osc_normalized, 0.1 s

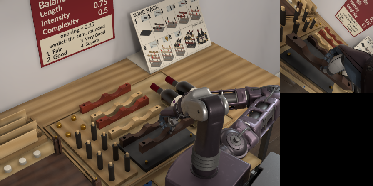R 379 -327 125, 0 0 -100, 98 -18 0, 17, tips 13 25 104, 19 54 105, 5 54 105, -9 36 47, -18 35 43. Base. Camera -291 673 1209, 50 -62 -61, -78 -62 -1

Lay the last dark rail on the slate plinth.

[-0.014, -0.003, -0.063, 0.000, 0.000, 0.000, 0.94, 0.000, 0.000, 0.000, 0.000, 0.000, 0.000, 0.000, 0.000, 0.000, 0.000, 0.000, 0.000, 0.000, 0.000, 0.000, 0.000, 0.000, 0.000]
